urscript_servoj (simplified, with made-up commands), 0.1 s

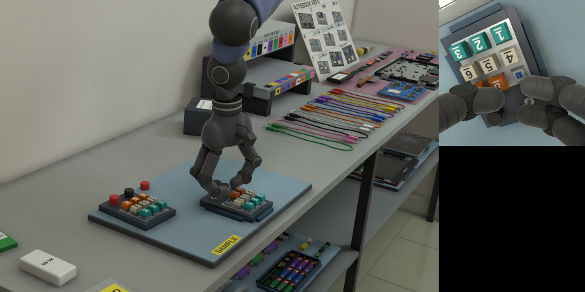R joints 101 5 -113 105 -70 8 126, 621 114 58, -4 -9 -100, 46 88 -10, 13, tips 0 -19 159, 15 17 160, -15 16 160. Torso joints 685. Base. Camera 38 1236 654, 44 -82 -37, -86 -50 7
servoj([1.7714, 0.0806, -1.9772, 1.8321, -1.2303, 0.1453, 2.1992])
rq_move(234)
set_thumb([0.000, -0.019, 0.159])
set_index([0.015, 0.017, 0.160])
set_middle([-0.015, 0.016, 0.160])
set_torso([0.685])
set_base([0.000, 0.000, 0.0000])

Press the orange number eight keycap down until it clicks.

servoj([1.7455, 0.1584, -1.9476, 1.9152, -1.1656, 0.0157, 2.3371])
rq_move(233)
set_thumb([0.000, -0.018, 0.159])
set_middle([-0.015, 0.016, 0.159])
